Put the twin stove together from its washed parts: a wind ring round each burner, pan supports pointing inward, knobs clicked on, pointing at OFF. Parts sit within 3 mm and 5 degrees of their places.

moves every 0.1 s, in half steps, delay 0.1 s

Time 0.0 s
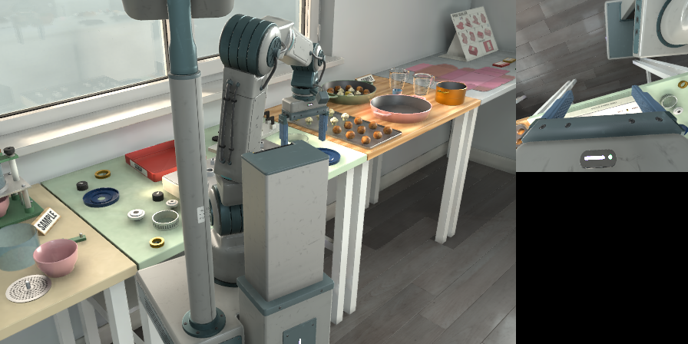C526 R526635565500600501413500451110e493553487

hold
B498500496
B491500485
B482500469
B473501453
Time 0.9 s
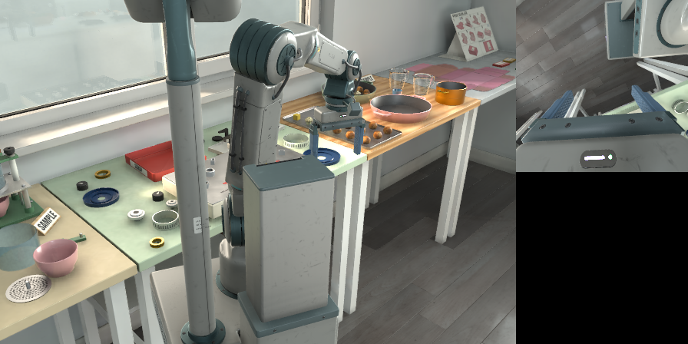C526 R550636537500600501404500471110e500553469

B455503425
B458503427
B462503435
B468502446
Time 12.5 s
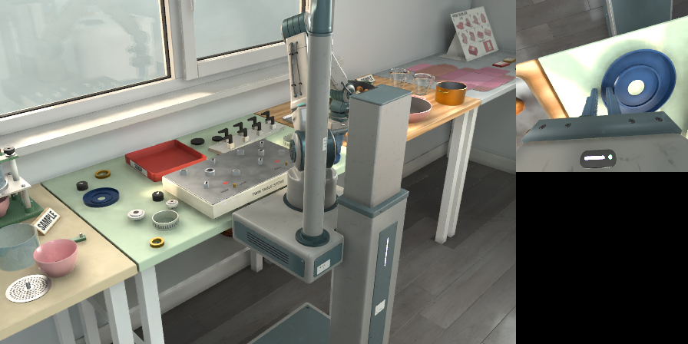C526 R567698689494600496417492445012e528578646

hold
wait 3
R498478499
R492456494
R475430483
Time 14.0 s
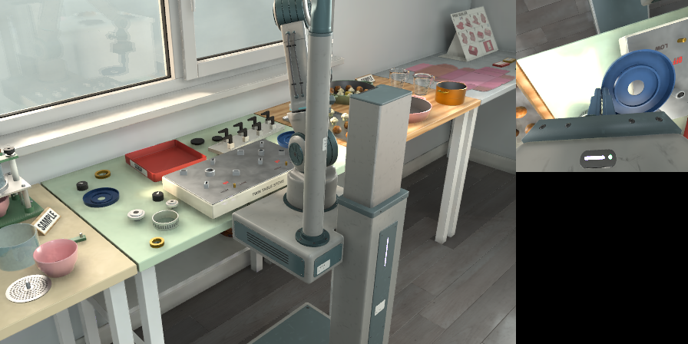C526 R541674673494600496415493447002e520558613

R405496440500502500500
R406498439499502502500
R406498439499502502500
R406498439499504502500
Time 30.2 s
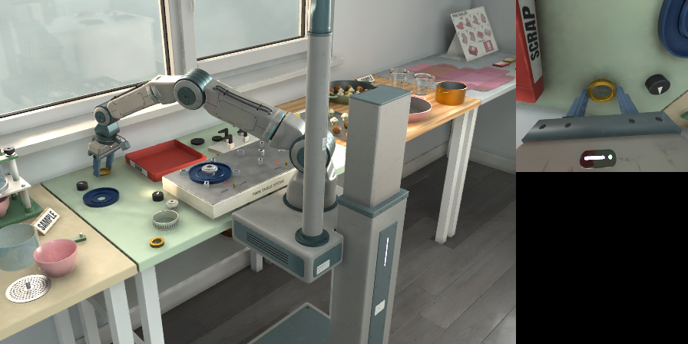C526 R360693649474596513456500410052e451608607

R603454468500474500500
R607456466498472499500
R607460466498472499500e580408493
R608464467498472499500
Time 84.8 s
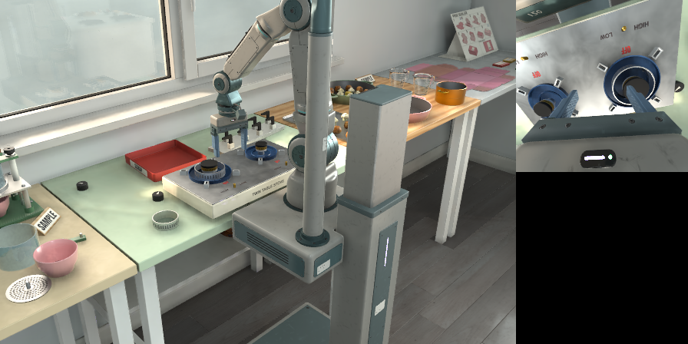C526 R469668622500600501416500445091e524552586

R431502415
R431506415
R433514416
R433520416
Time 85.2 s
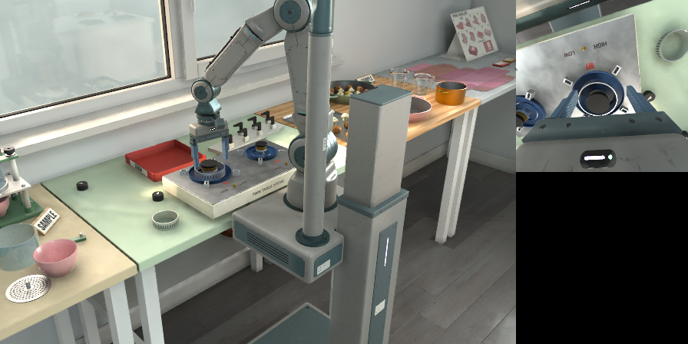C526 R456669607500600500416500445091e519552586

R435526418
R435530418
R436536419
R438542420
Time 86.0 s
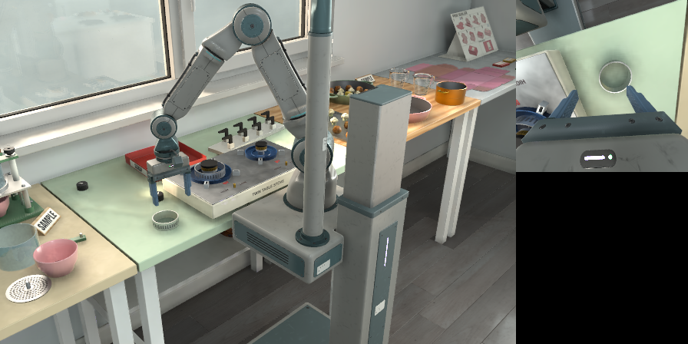C526 R429685572500600500416500445091e487563584

R488518483
hold
hold
hold
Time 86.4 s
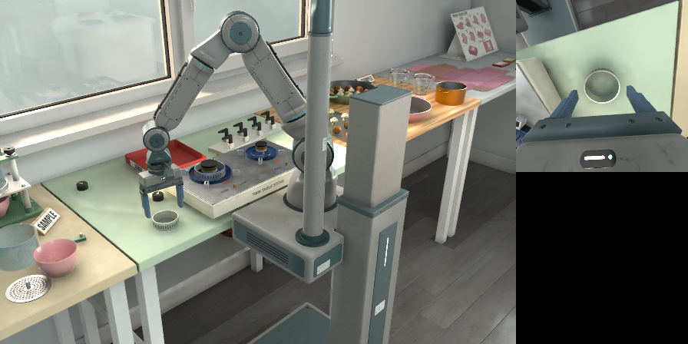C526 R427688569500600500416500445091e484565583

hold
R500512500
R500524500
R501530498501500498500
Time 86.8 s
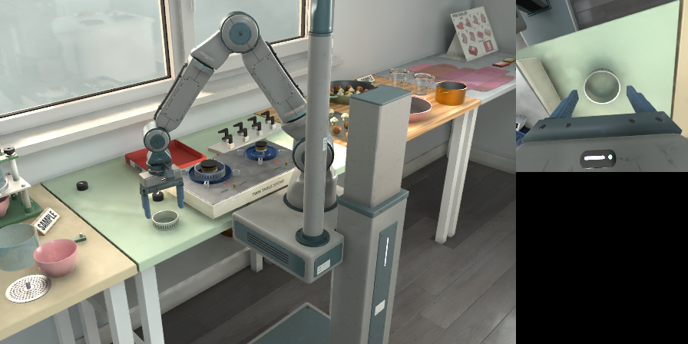C526 R427690569500600500416499445091e484565583

R501526498
R500518500
R500512503
hold
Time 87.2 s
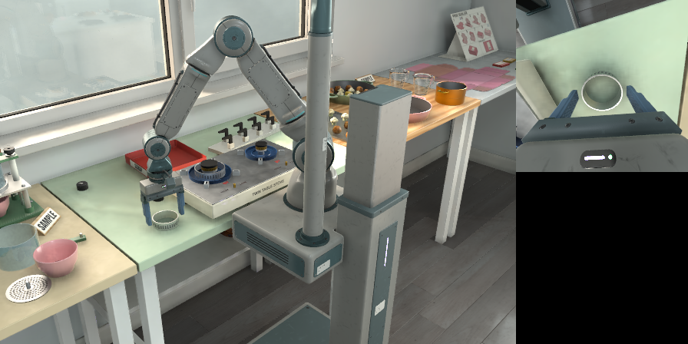C526 R427695569500600500416500445091e480568582

R500502500
R500500500500500500471
hold
hold
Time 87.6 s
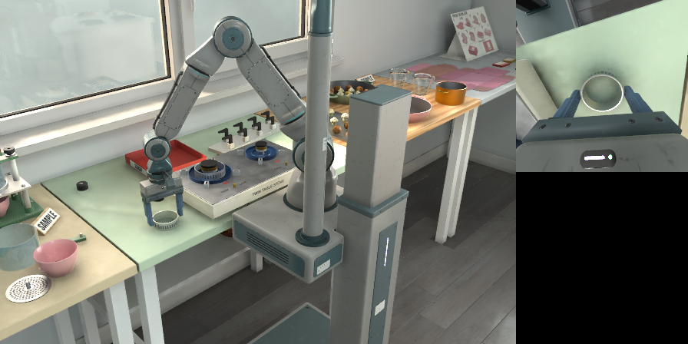C526 R427695569500600500416500445074e480568582

hold
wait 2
R503478502
R507456508500502500500
R522434527500506500500
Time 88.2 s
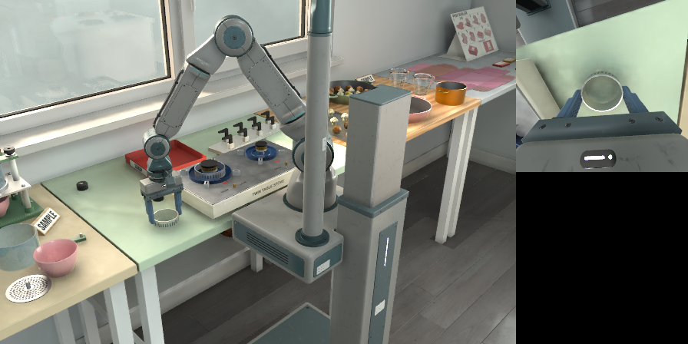C526 R427692569500600500416500445074e481567582

R536426548500510500500
R548426562500514500500
R556432568500516500500
R560442573500516500500
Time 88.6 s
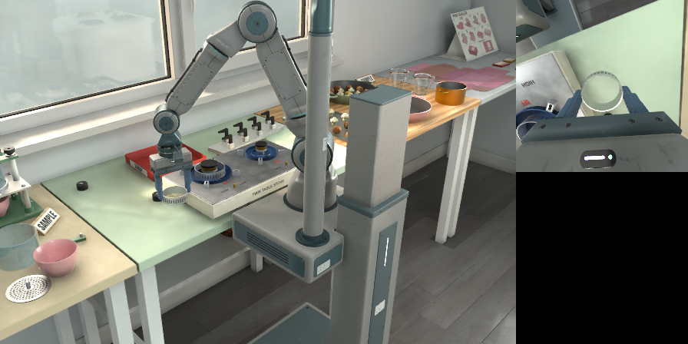C526 R435678579500600500412500452074e495559585

R563450578500518500500
R565460582501518498500
R564466584501518498500
R566474585500520500500
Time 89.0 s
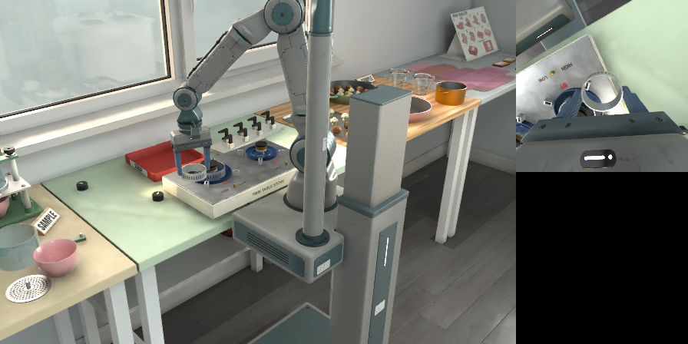C526 R450667598499600500406500465074e516553585

R567480586500520500500
R570490586501520498500
R569496588501520498500
R569498588500520500500
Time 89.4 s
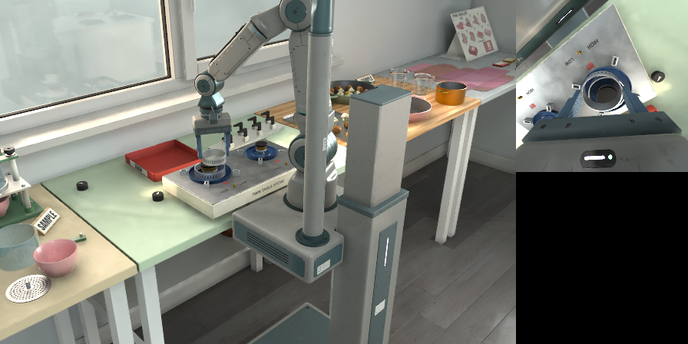C526 R464665616500600500402500479074e525551584

R569498588500520500500
R569500588501520498500
R569502588501518498500
R569500588503518500500
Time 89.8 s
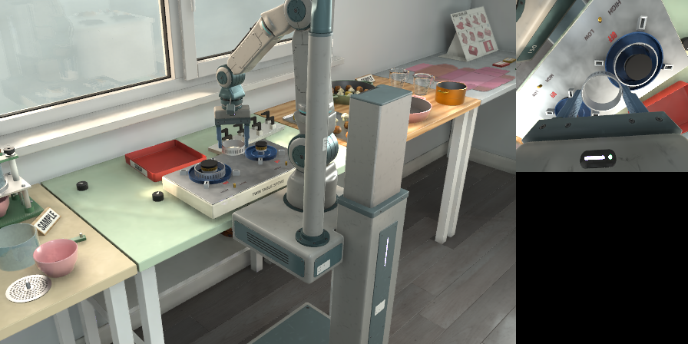C526 R477664632499600500400499492074e528551585

R569500588502520501500
R567504586500520500500
R563510583500518500500
R550510566501514498500
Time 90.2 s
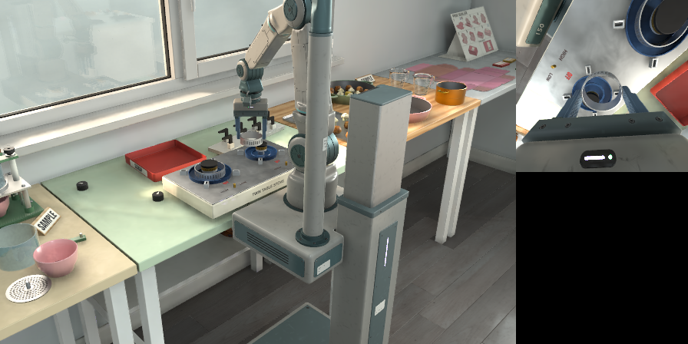C526 R492665652499600500400499507074e526552592

R536506545501510498500
R519504522501506498500
hold
hold
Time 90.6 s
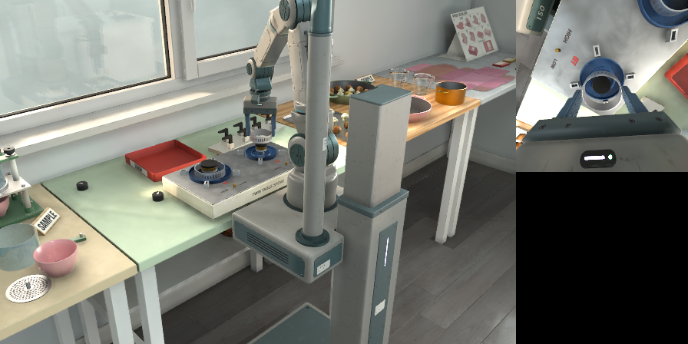C526 R497666658500600501401500512074e524553595

hold
hold
R498514499
R498530499498500499500
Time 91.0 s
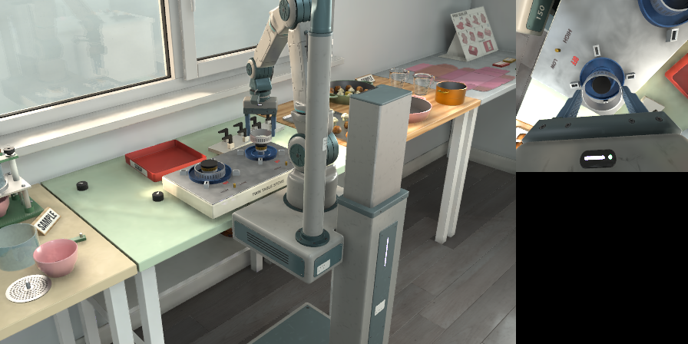C526 R497667658500600501401500512074e524553595

R500544500
R500546500
R501540498
R500532500
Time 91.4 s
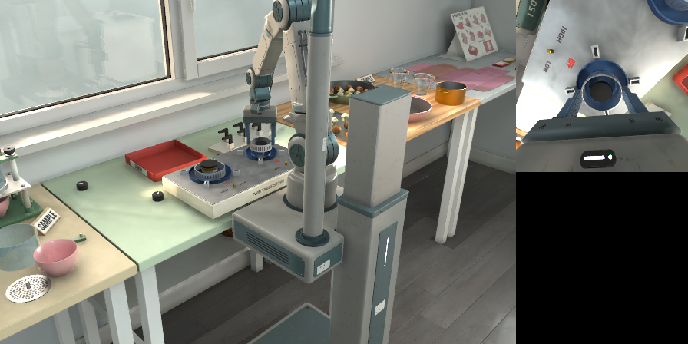C526 R497676658500600500401500512074e519555601

R500522500
R500516500
hold
hold
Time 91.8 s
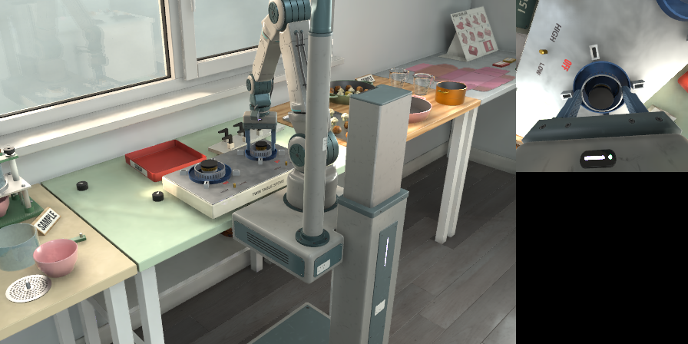C526 R497680658500600500401500512074e518555603

hold
R500500500500500500513
hold
hold
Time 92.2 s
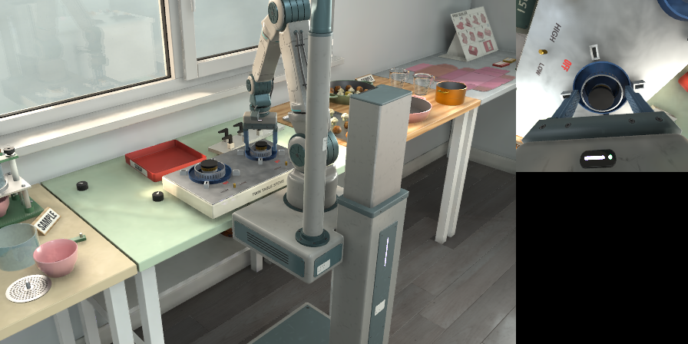C526 R497680658500600500401500512087e517555604

hold
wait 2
R500482500
R499462502
R498446509500502500500
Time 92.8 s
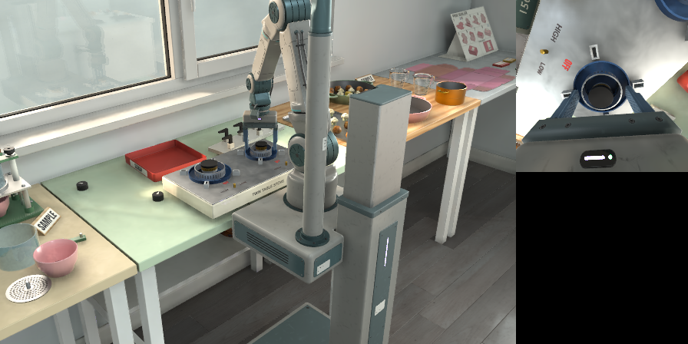C526 R497676658500600500401500512087e519555601

R496442522500506500460
R486454552500516500460
R477472583500526500460
R472490599500530500475
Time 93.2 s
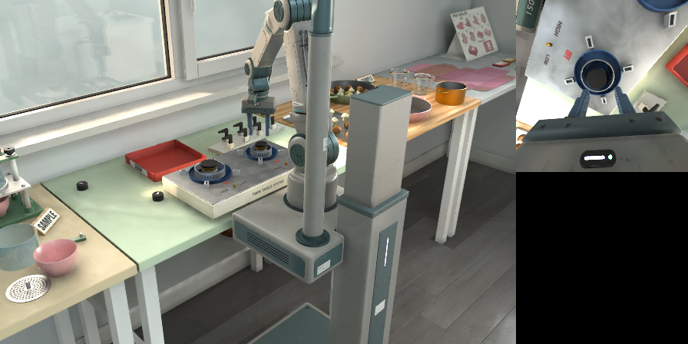C526 R495667665500600500402500519044e521554600

R473498602500530500500e445532566
R472504599500530500500
R471510601500530500500
R474516601502530501500
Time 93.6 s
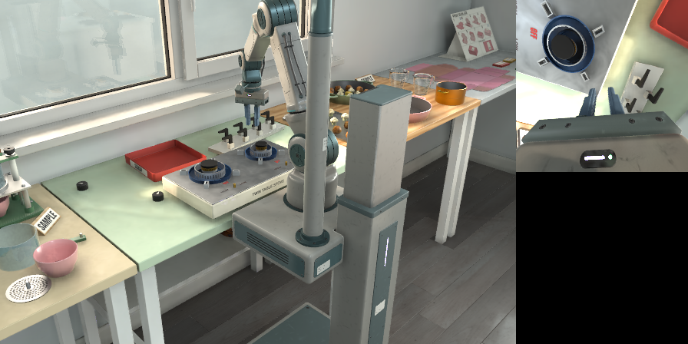C526 R489667686500600499408501540022e510560613

R476522597503530500500
R474530591503528500500
R476538585502526501500
R483534565502520501500
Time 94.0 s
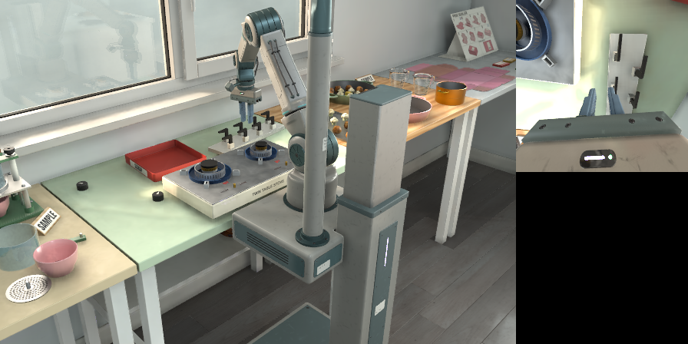C526 R483673708500600500420500560022e499574632

R489526544500512500500
R494512521500506500500
R498506506
hold
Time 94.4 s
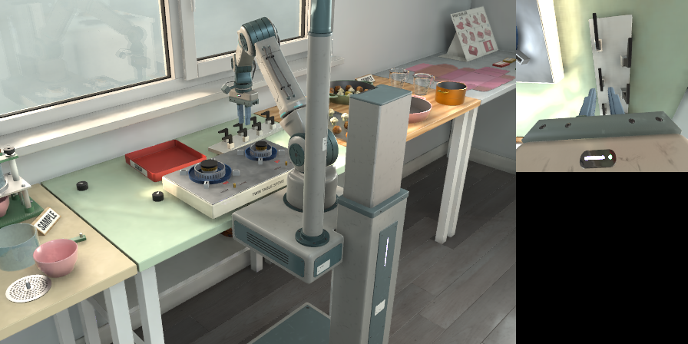C526 R482677714500600499424500565022e497579637

hold
R500512500
R504526498
R504532498
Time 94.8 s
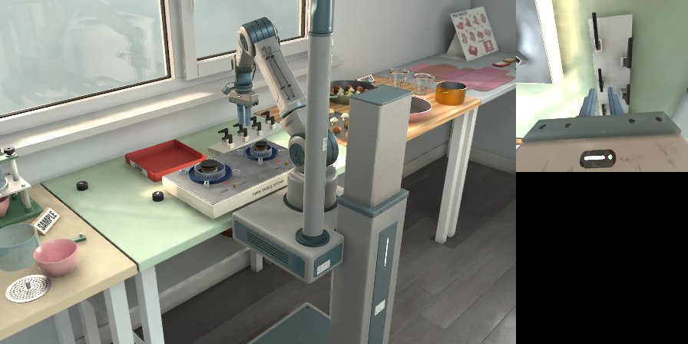C526 R482679714500600500424500565022e497580638

R501532498
R500530500
R500526500
R500518500
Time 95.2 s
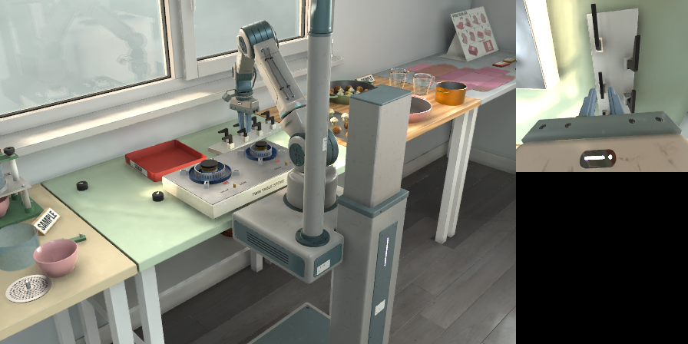C526 R482685714500600500424500565022e496582640

R500512500
R500506500
hold
hold
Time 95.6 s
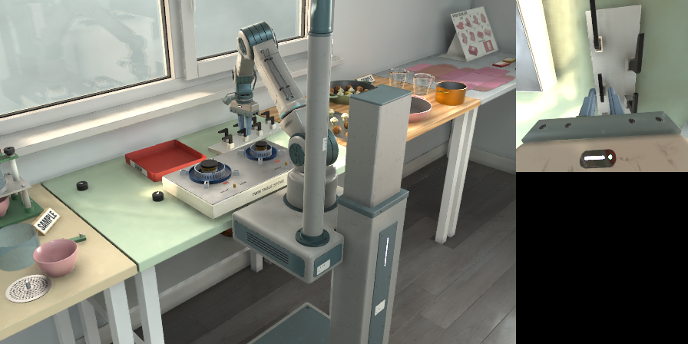C526 R482687714500600500424500565022e496583640

R500500500502500501478
hold
hold
hold
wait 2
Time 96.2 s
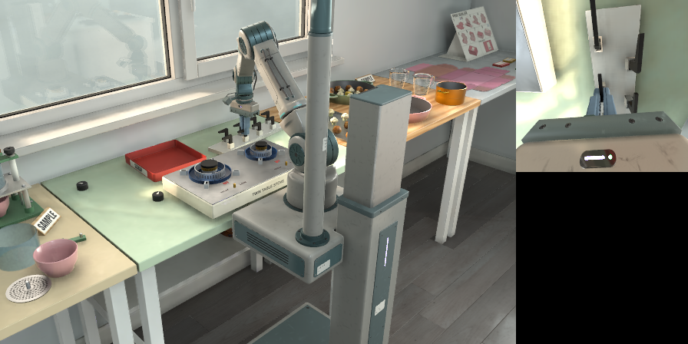C526 R482687714500600500424499565005e496583640

R500482500
R500462500
R500442500
R502436494498498499500
R510442477498488499500
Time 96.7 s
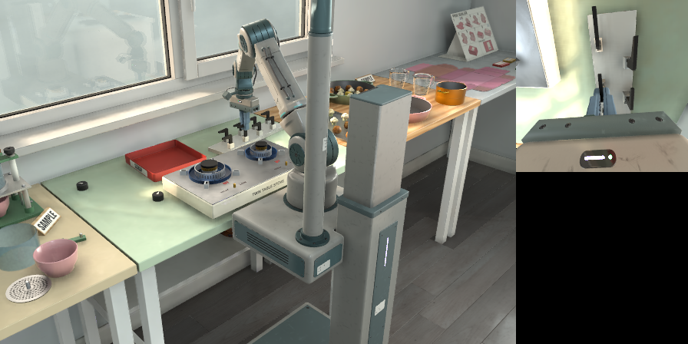C526 R482679714499600500424499565005e497579636

R518452453500478500500
R526464437500470500500
R529470429499466502500
R530480430497464500500
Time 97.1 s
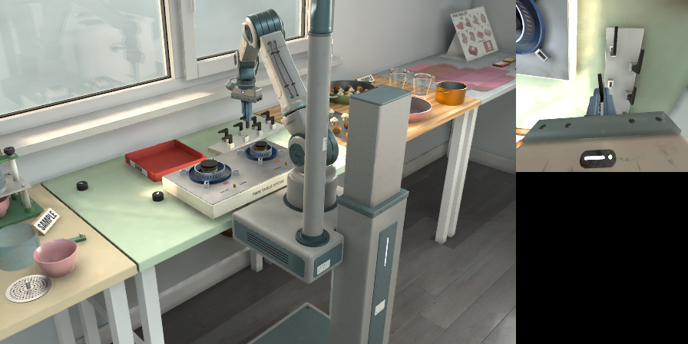C526 R485670705500600500416499554005e502571629

R530484430497464500500
R529490429500464500500
R530494427500466500500
R529502429497466500500
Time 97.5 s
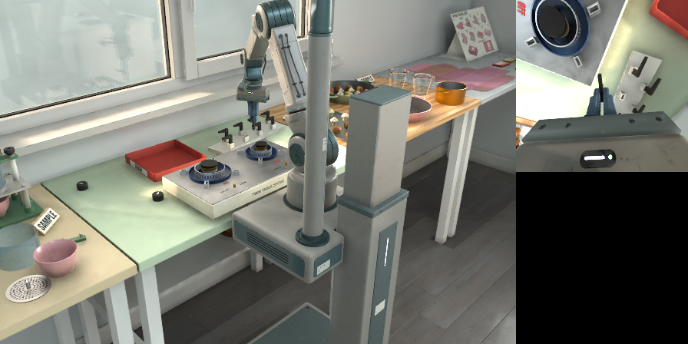C526 R492667689499600500404499527005e512561615

R527510435497468500500
R522514449498474499500
R515510464500482500500
R506506482
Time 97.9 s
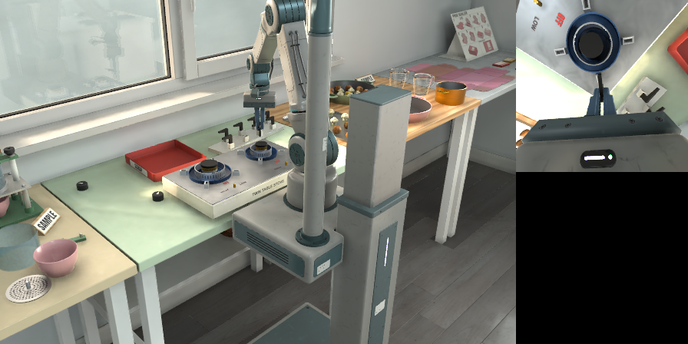C526 R497668678499600499400500509005e516558610

R504502495500496500500
R500500500
hold
R500502500
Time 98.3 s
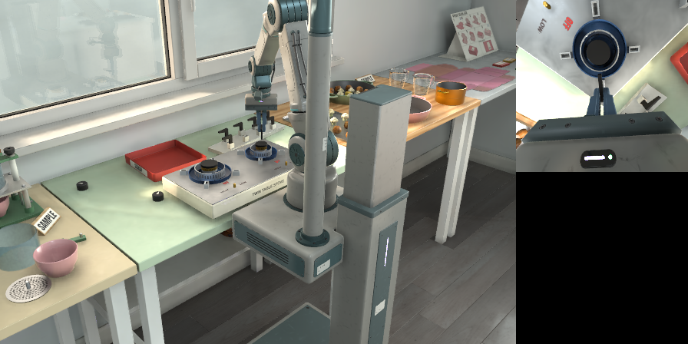C526 R498669675499600499400500504005e517557609

R500512500
R502522501
R500524500499500502500
R500520500
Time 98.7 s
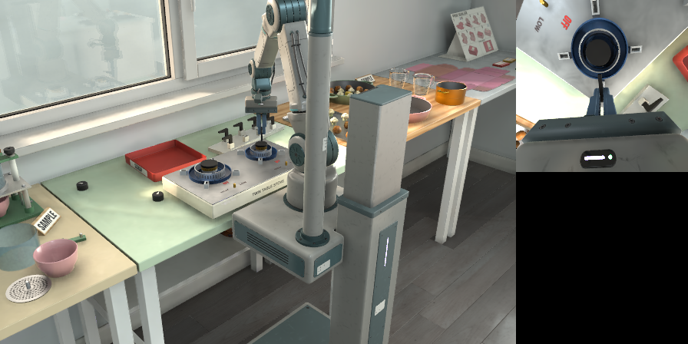C526 R498672675500600499400500504005e516558610

R500518500
R500520500
R500514500
hold
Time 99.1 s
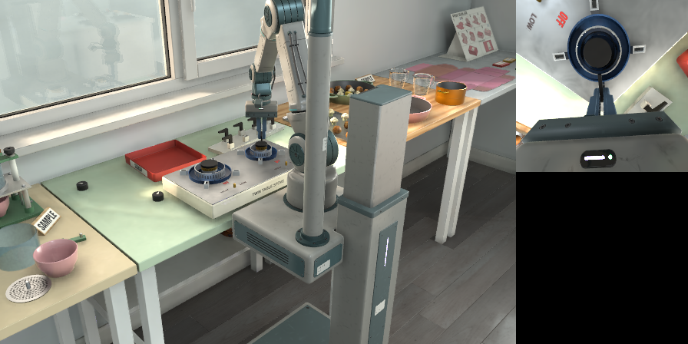C526 R498676675499600499400499504005e515559613

hold
R500500500500500500513
hold
hold
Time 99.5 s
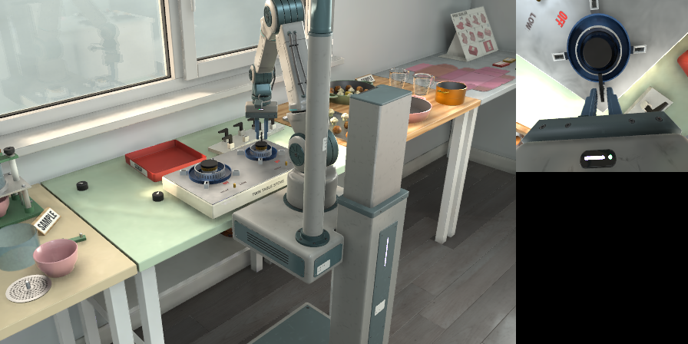C526 R498676675499600499400499504018e515559613

hold
hold
hold
R500478500
R499456504
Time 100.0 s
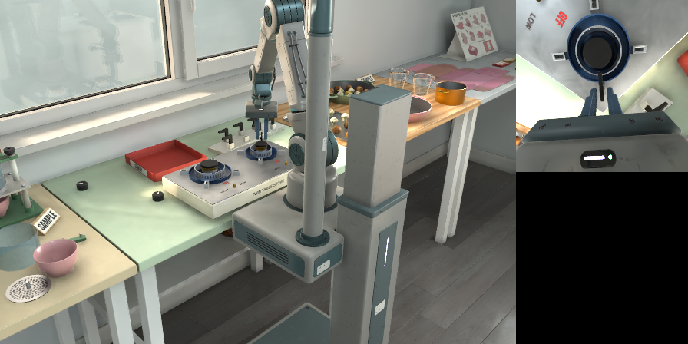C526 R498676675499600499400499504018e515559613

R491446526500508500500
R481452551498518499500
R468468581500528497500
R462484599501536498504
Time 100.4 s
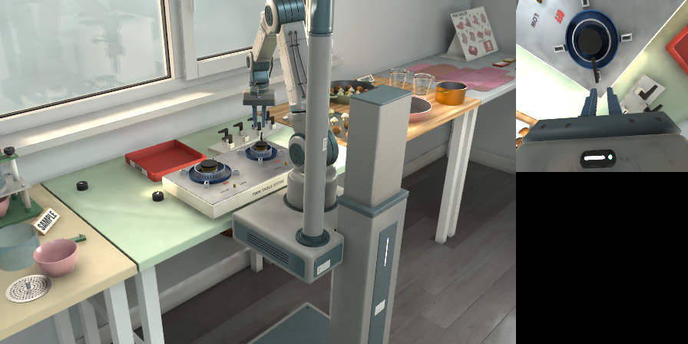C526 R495666683499600498401499512018e515558612

R458500609501538498500
R458510611503538500500
R459518610503538500500
R460524608502538501500
